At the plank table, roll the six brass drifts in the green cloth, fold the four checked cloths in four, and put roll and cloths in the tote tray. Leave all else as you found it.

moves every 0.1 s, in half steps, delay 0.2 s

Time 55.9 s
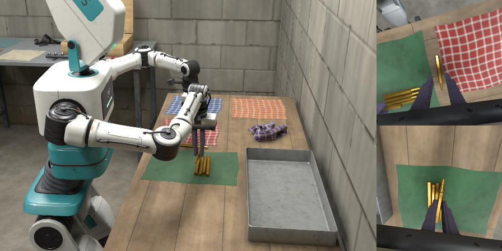C525 R511704631502599513401499516013e485653553 L503701679500600500520500598034e451637733

R501546506
R500534500
R500518498
hold
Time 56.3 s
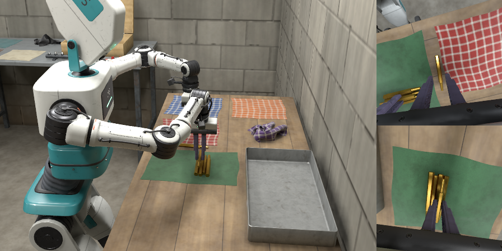C525 R512713637501599514400500509013e483656559 L503701678500600500520500598034e451637733

hold
hold
R500500500500500500510
R500500500500500500509
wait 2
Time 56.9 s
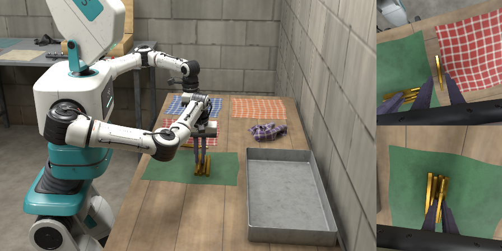C525 R512716637502599514400500509013e483658558 L503701679500600500520500598034e451637733

hold
hold
hold
hold
hold
